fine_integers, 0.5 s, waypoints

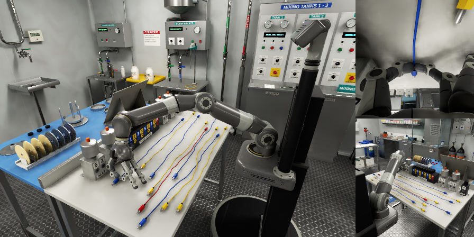R 640 515 5, -5 34 -94, -100 0 5, 0, tips 0 -14 157, 30 123 159, 0 9 160, -30 120 161. Base. Camera 48 1048 668, 41 -81 -42, -90 -45 -2
63963,51505,539,-20398,20641,4104,8,0,-1410,15733,3034,12284,15871,0,928,16027,-3034,12019,16100,0,0,0

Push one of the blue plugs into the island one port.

63828,50140,5172,-19192,21459,4511,0,0,-1190,15597,3034,11011,16793,0,474,15778,-3034,11527,16508,-20,0,1
